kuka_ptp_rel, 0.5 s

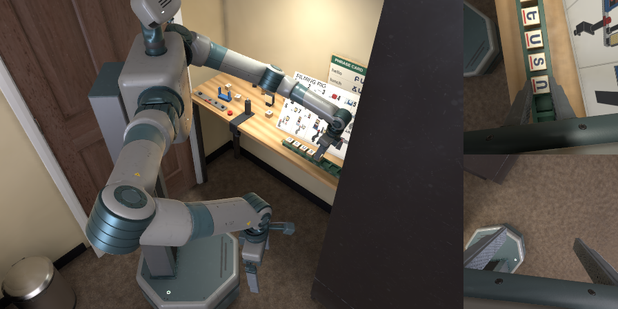R joints 2 109 -30 133 81 -54 56, 357 -507 285, 8 -2 -100, -26 -96 0, 128. L joints 59 13 -75 50 60 -91 172, 672 181 46, -18 18 -97, 71 71 0, 31. Torso joints 890. Base. Camera 316 -1027 1249, -3 71 -70, 100 0 -4

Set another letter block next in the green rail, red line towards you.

R: PTP_REL {A1 -0.02, A2 -0.01, A3 0.05, A4 0.01, A5 0.00, A6 -0.04, A7 0.02}
L: PTP_REL {A1 -0.47, A2 -0.58, A3 0.02, A4 -1.53, A5 -0.38, A6 0.95, A7 -0.71}
L: GRIP(20.9)
